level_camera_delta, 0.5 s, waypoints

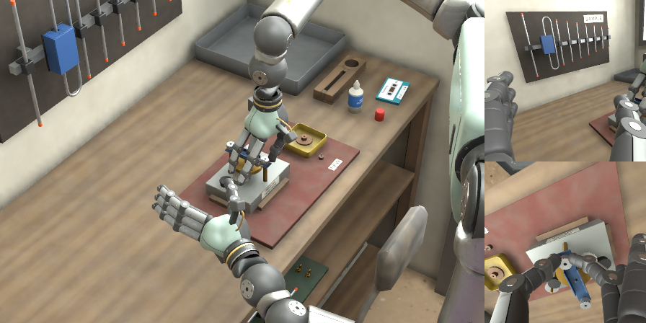R 39 1136 1323, 0 100 0, -80 0 -61, 8, tips 0 -14 144, 23 89 140, 0 11 145, -23 77 145. L -97 1025 1098, -51 -15 85, 81 24 53, 126, tips 0 76 145, 23 -74 147, 0 -74 147, -23 -74 147. Base. Camera 1249, -1 65 76, 100 1 0

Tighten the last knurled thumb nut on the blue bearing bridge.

R498499502500537500492t500517492i500500500m500474487r500500500 L500500500500500500500 B500500500
